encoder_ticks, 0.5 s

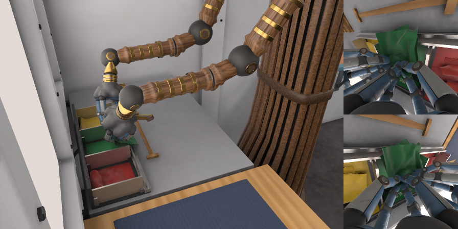R joints -21 25 25 65 22 -77 -56, 768 -35 100, 21 52 -83, 59 61 53, 3, tips 0 -12 181, 13 -1 182, -1 11 183, -13 3 181. L joints -22 25 26 66 22 -77 -55, 767 34 99, 21 -52 -83, -59 61 -53, 2, tips 0 11 180, 7 0 182, -2 -10 181, -14 -3 180. Torso joints 604. Base. Camera 867 998 794, -29 -79 -54, -94 35 -2
1806,2330,2337,2792,2303,1172,1415,3,0,-12,181,13,-1,182,-1,11,183,-13,3,181,1797,2330,2348,2793,2298,1172,1418,2,0,11,180,7,0,182,-2,-10,181,-14,-3,180,604,0,0,2048

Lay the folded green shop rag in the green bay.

1820,2355,2335,2751,2297,1191,1399,0,0,5,171,-13,0,166,0,-16,168,10,0,167,1809,2352,2345,2757,2288,1194,1410,0,0,-4,171,-17,0,169,0,13,166,8,0,167,604,0,0,2048
